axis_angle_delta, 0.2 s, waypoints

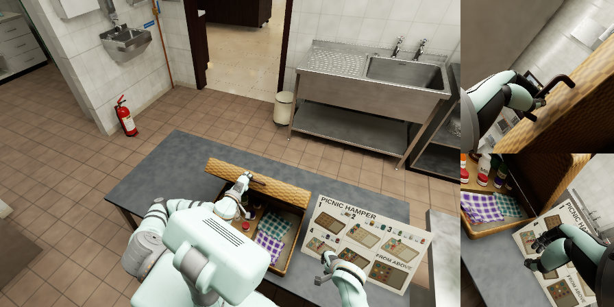R 347 -250 1011, 0 0 -100, 94 34 0, 22, tips 13 22 104, 18 56 105, 3 57 105. L 482 112 1177, 81 0 -59, -59 0 -81, 0, tips 13 -36 104, 17 -46 104, 4 -43 105. Base. Camera -100 -138 1944, 62 36 -70, 46 -89 -5

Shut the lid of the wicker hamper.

right position: 0.0 0.0 0.0; gripper: 2.3; thumb: 0.0 0.0 0.0; index: 0.0 0.1 0.0; middle: 0.0 0.0 0.0
left position: -2.0 0.0 -1.2; rotation: 0.15 -0.99 0.00 1.5; thumb: 0.1 -1.4 -0.6; index: 0.0 0.9 -0.4; middle: 0.0 0.4 -0.2
base: 0.0 0.0 0.0
